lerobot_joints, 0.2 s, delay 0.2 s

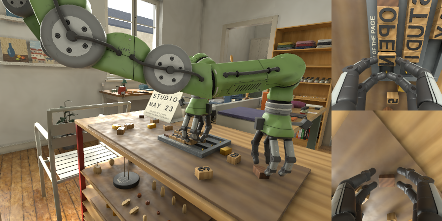R joints 24 19 43 35 139 120 -118, 563 -414 41, 0 0 -100, -61 -80 0, 46, tips 18 -31 147, 18 31 146, -18 31 147, -18 -31 147. L joints -41 37 29 26 143 113 9, 520 -179 53, 0 0 -100, 99 10 0, 34, tips 19 25 147, 18 -26 147, -18 -7 141, -18 8 141. Torso joints 710. Base. Camera 42 -614 285, 60 78 -20, 80 -60 3
{"right_j1.pos": 24.2, "right_j2.pos": 18.8, "right_j3.pos": 43.5, "right_j4.pos": 35.1, "right_j5.pos": 139.0, "right_j6.pos": 120.4, "right_j7.pos": -118.0, "right_grip.pos": 36, "right_thumb_x.pos": 18.0, "right_thumb_y.pos": -31.2, "right_thumb_z.pos": 146.6, "right_index_x.pos": 18.4, "right_index_y.pos": 30.8, "right_index_z.pos": 146.3, "right_middle_x.pos": -18.4, "right_middle_y.pos": 30.9, "right_middle_z.pos": 146.6, "right_ring_x.pos": -18.4, "right_ring_y.pos": -30.7, "right_ring_z.pos": 146.7, "left_j1.pos": -40.6, "left_j2.pos": 37.4, "left_j3.pos": 29.1, "left_j4.pos": 25.8, "left_j5.pos": 142.8, "left_j6.pos": 113.1, "left_j7.pos": 9.2, "left_grip.pos": 27, "left_thumb_x.pos": 18.8, "left_thumb_y.pos": 24.7, "left_thumb_z.pos": 146.7, "left_index_x.pos": 18.4, "left_index_y.pos": -25.6, "left_index_z.pos": 146.6, "left_middle_x.pos": -18.4, "left_middle_y.pos": -7.4, "left_middle_z.pos": 141.1, "left_ring_x.pos": -18.4, "left_ring_y.pos": 7.7, "left_ring_z.pos": 140.8, "t1.pos": 710.4, "forward.pos": 0.0, "left.pos": 0.0, "turn_left.pos": 0.0}

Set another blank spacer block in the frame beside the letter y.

{"right_j1.pos": 24.1, "right_j2.pos": 19.0, "right_j3.pos": 42.1, "right_j4.pos": 35.3, "right_j5.pos": 139.9, "right_j6.pos": 118.7, "right_j7.pos": -117.0, "right_grip.pos": 37, "right_thumb_x.pos": 18.0, "right_thumb_y.pos": -30.5, "right_thumb_z.pos": 146.7, "right_index_x.pos": 18.4, "right_index_y.pos": 31.1, "right_index_z.pos": 146.3, "right_middle_x.pos": -18.4, "right_middle_y.pos": 31.2, "right_middle_z.pos": 146.7, "right_ring_x.pos": -18.4, "right_ring_y.pos": -30.6, "right_ring_z.pos": 146.7, "left_j1.pos": -40.4, "left_j2.pos": 37.4, "left_j3.pos": 27.5, "left_j4.pos": 26.2, "left_j5.pos": 143.8, "left_j6.pos": 111.1, "left_j7.pos": 10.1, "left_grip.pos": 16, "left_thumb_x.pos": 18.8, "left_thumb_y.pos": 9.8, "left_thumb_z.pos": 141.9, "left_index_x.pos": 18.4, "left_index_y.pos": -3.8, "left_index_z.pos": 139.7, "left_middle_x.pos": -18.4, "left_middle_y.pos": -7.3, "left_middle_z.pos": 141.1, "left_ring_x.pos": -18.4, "left_ring_y.pos": 7.4, "left_ring_z.pos": 140.7, "t1.pos": 710.4, "forward.pos": 0.1, "left.pos": -0.1, "turn_left.pos": 0.0}
